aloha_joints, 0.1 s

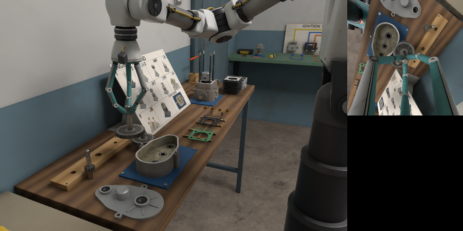R joints 58 27 -70 109 60 -102 81, 535 -44 172, 6 0 -100, 99 -13 6, 10, tips 0 -12 197, 9 5 198, -11 6 199. Torso joints 469. Base. Camera 151 615 451, 32 -87 -37, -94 -34 -1
[1.005, 0.470, -1.214, 1.909, 1.050, -1.784, 1.409, 0.06, 0.000, -0.012, 0.197, 0.009, 0.005, 0.198, -0.011, 0.006, 0.199, 0.469, 0.000, 0.000, 0.000]

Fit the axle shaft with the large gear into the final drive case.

[0.998, 0.499, -1.285, 2.070, 1.053, -1.788, 1.552, 0.15, 0.000, 0.010, 0.189, -0.021, -0.011, 0.182, 0.022, -0.013, 0.182, 0.469, 0.000, 0.000, 0.000]
